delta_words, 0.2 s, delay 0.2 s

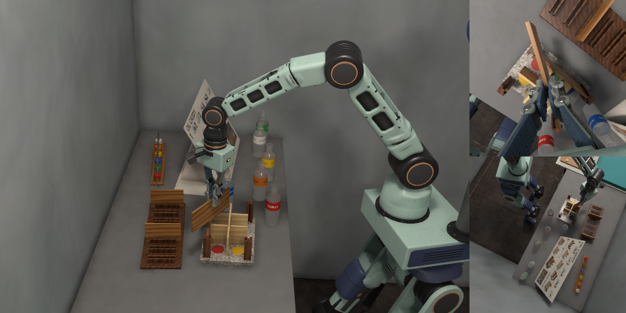R -28 923 1299, -1 100 -1, -80 -1 60, 5. Base. Camera 1110, 2 51 86, 100 -4 0

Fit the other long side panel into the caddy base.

R right 64 up 5 away 24 ccw 18 tipright 1 close 5
